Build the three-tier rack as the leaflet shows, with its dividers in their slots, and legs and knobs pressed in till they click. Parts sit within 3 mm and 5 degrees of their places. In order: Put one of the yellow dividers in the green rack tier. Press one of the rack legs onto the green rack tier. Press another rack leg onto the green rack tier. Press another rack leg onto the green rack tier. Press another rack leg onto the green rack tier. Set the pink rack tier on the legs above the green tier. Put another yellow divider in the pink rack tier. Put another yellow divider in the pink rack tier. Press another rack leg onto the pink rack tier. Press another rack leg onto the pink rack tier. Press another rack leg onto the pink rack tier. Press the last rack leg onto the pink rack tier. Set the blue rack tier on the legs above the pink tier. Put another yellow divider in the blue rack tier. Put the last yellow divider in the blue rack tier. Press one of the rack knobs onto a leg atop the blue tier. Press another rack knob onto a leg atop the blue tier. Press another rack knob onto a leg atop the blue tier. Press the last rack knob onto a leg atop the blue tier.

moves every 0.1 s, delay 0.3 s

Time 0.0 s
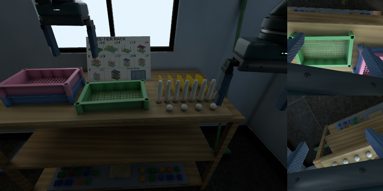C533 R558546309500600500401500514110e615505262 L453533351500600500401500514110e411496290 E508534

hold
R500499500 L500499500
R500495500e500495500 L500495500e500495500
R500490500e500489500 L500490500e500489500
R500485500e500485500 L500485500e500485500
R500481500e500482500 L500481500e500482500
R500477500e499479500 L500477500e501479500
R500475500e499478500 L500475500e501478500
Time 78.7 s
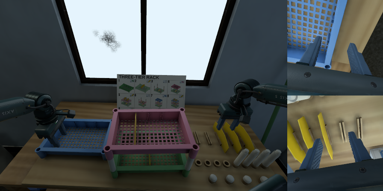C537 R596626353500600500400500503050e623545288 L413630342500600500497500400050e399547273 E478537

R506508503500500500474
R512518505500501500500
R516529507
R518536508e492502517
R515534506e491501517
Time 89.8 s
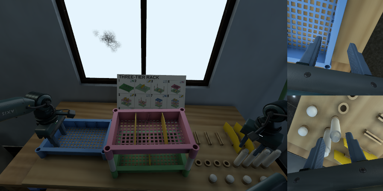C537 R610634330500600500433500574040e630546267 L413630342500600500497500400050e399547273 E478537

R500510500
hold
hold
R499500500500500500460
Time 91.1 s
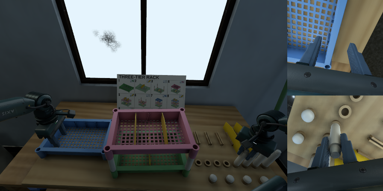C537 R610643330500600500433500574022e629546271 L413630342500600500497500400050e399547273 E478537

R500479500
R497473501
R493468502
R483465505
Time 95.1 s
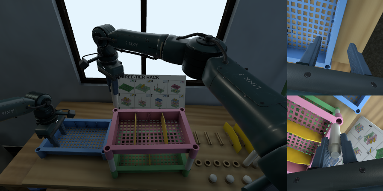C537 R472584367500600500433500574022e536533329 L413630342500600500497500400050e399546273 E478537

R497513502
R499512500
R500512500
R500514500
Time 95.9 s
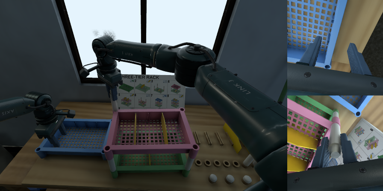C537 R470594369501600499433501574022e532538329 L413630342500600500497500400050e399546273 E478537

R500524500499500500500
R500524500
L499502502
hold
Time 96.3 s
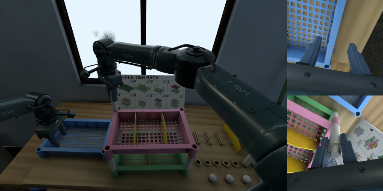C536 R470594370501600500433500574022e532539330 L413630342500600501497501400050e399547274 E478537

R500523500
R500515500
R500505501499500499510
R500502501
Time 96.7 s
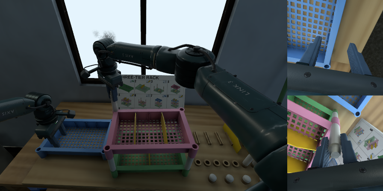C536 R470594370500600500433500574022e532538330 L413630342500600501497501400050e399547274 E478537

R499500500
R500497499
hold
R500497501
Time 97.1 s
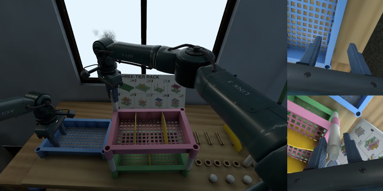C537 R470595369501600499433501574032e532538328 L413630341500600500497500400050e399546273 E478537

R500493501
R500488500
R500484499
R500480500
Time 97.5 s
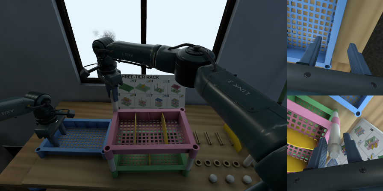C537 R470593369501600499433501574032e532537328 L413630341500600500497500400050e399546273 E478537

R500477500500500500508
R505478499
R513482496e517486502
R527489494
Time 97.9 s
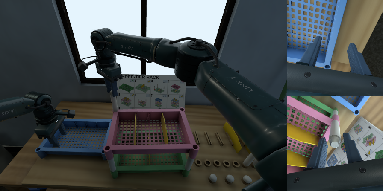C537 R470584369501600500433501574032e532533328 L413630342500600500497500400050e399546273 E478537

R540498490
R549506488
R552511487
R551515487
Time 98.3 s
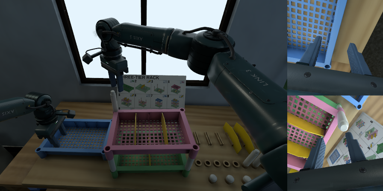C537 R481580366501600500433501574040e546529330 L413631342500600500497500400050e399547273 E478537

R552519487
R551519487
R550519487500500500500
R551519487
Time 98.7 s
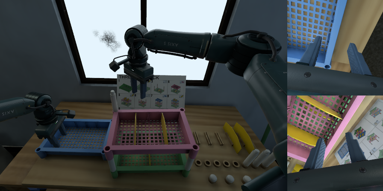C537 R504586360501600500433501574040e571532329 L413631342500600500497500400050e399547273 E478537

R551519487
R551518487
R550518488
R550518487
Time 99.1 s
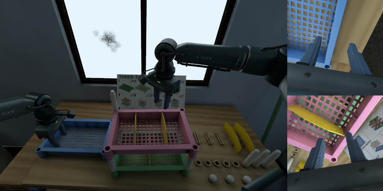C537 R529595354500600500433500574040e593537321 L413631342500600500497500400050e399547273 E478537

R550519487
R550519488
R551518488
R550518487
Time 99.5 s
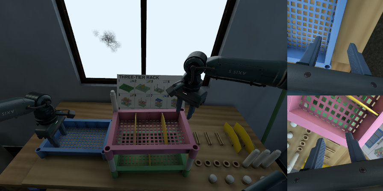C537 R548602349501600500433500574040e610541307 L413631342500600500497500400050e399547273 E478537

R549518487500500500500
R550518488
R551518488
R550518488e513503463
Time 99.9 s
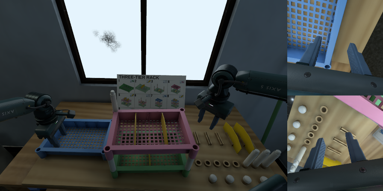C537 R570610343500600500433500574040e622544290 L413631342500600500497500400050e399547273 E478537

R551519488e511504465 Le500501500
R551518488e507503468
R550518488
R548518488500500500500
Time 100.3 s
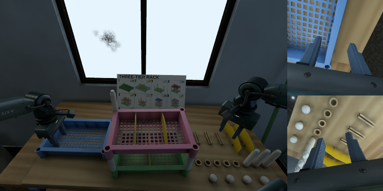C537 R593617337500600500433500574040e628544274 L413630341500600500497500400050e399546273 E478537

R547518488
R535515491
R524514494
R511509497
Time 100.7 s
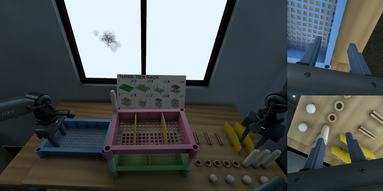C537 R614626331500600500433500574040e630544264 L413631342500600500497500400050e399546273 E478537

hold
R500500500
R500500500
hold
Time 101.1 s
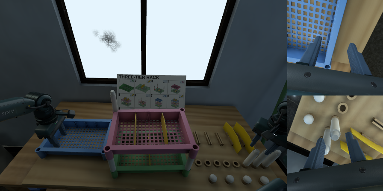C537 R621630330500600500433500574040e630544262 L413631342500600500497500400050e399546273 E478537

R500507500e499504502
R500515500
R500520500
R500522499
R500520499
